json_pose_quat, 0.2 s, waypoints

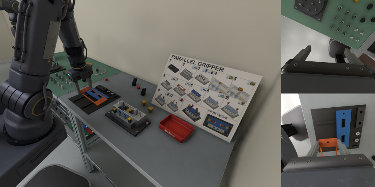R 350 -165 99, 9 3 -100, 94 -34 7, 59. L 434 297 230, 0 0 -100, 0 -100 0, 110. Base. Camera -172 -666 494, 80 28 -53, 35 -94 4
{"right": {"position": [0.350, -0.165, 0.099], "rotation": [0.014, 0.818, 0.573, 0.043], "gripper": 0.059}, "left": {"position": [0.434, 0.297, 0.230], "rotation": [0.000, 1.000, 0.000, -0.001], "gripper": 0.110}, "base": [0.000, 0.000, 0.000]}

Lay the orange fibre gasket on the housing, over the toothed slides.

{"right": {"position": [0.350, -0.227, 0.113], "rotation": [0.012, 0.819, 0.573, 0.029], "gripper": 0.049}}
